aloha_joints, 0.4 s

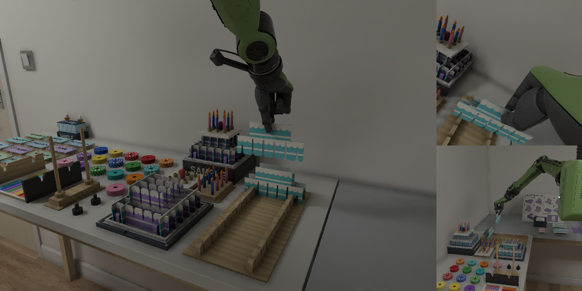R joints -49 109 78 6 116, 496 -578 210, 11 -1 -99, 98 -16 11, 0, tips 15 40 124, 16 53 126, 6 44 67, -10 42 60. Torso joints 843. Base. Camera -161 -729 367, 88 37 -29, 39 -92 0
[-0.858, 1.896, 1.364, 0.098, 2.016, 0.00, 0.015, 0.040, 0.124, 0.016, 0.053, 0.126, 0.006, 0.044, 0.067, -0.010, 0.042, 0.060, 0.843, 0.000, 0.000, 0.000]

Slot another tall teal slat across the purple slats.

[-0.871, 1.911, 1.433, 0.201, 1.805, 0.00, 0.016, 0.047, 0.122, 0.018, 0.045, 0.124, 0.006, 0.044, 0.068, -0.010, 0.042, 0.059, 0.844, 0.000, 0.000, 0.000]
